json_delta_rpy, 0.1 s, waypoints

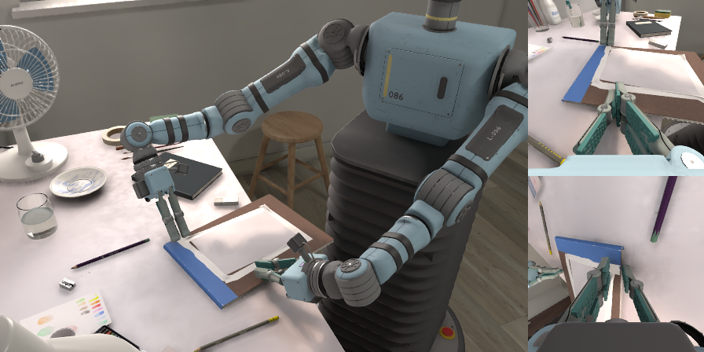R 471 -371 776, 17 56 -81, -23 -78 -58, 20. L 472 -131 785, -9 -88 -46, -99 11 -1, 0. Camera 1026 258 1459, -69 -48 -55, -57 82 -1

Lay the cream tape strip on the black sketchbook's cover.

{"right": {"position": {"x": 3.2, "y": 0.9, "z": -1.1}, "rotation": {"roll": 0.4, "pitch": -0.2, "yaw": -0.1}, "grip": 0.17}, "left": {"position": {"x": 0.1, "y": -1.1, "z": -9.0}, "rotation": {"roll": 0.5, "pitch": 0.5, "yaw": -0.3}}}
